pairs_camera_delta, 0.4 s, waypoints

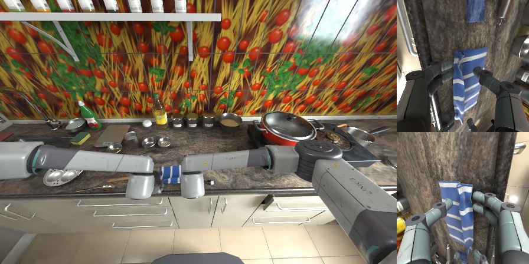R -21 237 664, -1 26 97, 0 97 -26, 35, tips 0 -27 146, 12 25 146, -12 25 147. L -191 239 660, 0 26 97, 0 -97 26, 35, tips 0 27 146, 12 -25 147, -12 -25 146. Camera 657, 0 -75 -67

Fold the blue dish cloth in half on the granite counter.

R: position x=+22 y=-24 z=-51 rotation rx=-11.9 ry=+0.3 rz=+0.3 grip=+1 thumb thumb_x=+0 thumb_y=+0 thumb_z=+0 index index_x=+0 index_y=+0 index_z=+1 middle middle_x=+0 middle_y=+0 middle_z=+0 | L: position x=-22 y=-23 z=-51 rotation rx=-11.9 ry=-0.2 rz=+0.1 grip=+1 thumb thumb_x=+0 thumb_y=+0 thumb_z=+0 index index_x=+0 index_y=-1 index_z=+0 middle middle_x=+0 middle_y=+0 middle_z=+1
